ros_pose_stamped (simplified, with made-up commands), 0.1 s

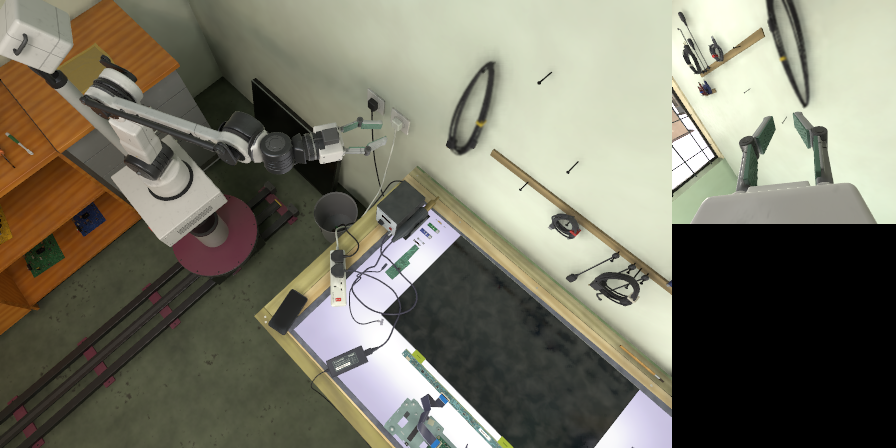R 496 -717 1489, 88 -47 -9, 48 87 15, 30. Base. Camera 85 -1098 2347, 19 30 -93, 74 -67 -6
pose: {position: {x: 0.4960, y: -0.7174, z: 1.4889}, orientation: {x: 0.234, y: 0.699, z: -0.113, w: 0.666}}
gripper: {position: 0.0296}
base: {forward: 0.0000, left: 0.0000, turn_left: 0.000}

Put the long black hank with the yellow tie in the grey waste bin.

pose: {position: {x: 0.4965, y: -0.7171, z: 1.4890}, orientation: {x: 0.235, y: 0.699, z: -0.113, w: 0.666}}
base: {forward: 0.0492, left: 0.0002, turn_left: 0.000}
